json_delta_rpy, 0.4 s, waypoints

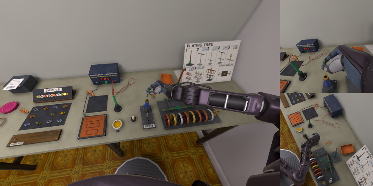R 452 7 175, -6 76 -64, 100 8 0, 0, tips 12 32 104, 15 45 105, 5 37 53, -8 35 48, -18 34 43. Base. Head 7 51. Camera 127 8 561, 63 8 -78, 13 -99 0

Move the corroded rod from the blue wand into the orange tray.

{"arm": {"position": {"x": -0.1, "y": -0.1, "z": 12.1}, "thumb": {"thumb_x": 2.3, "thumb_y": 3.8, "thumb_z": -1.3}, "index": {"index_x": -0.3, "index_y": -3.9, "index_z": -2.0}, "middle": {"middle_x": 0.0, "middle_y": 0.2, "middle_z": 0.7}, "ring": {"ring_x": -1.0, "ring_y": 1.0, "ring_z": -1.0}, "little": {"little_x": 0.0, "little_y": 1.0, "little_z": -0.1}}, "base": {"forward": -0.1, "left": 0.1, "turn_left": 0.0}}
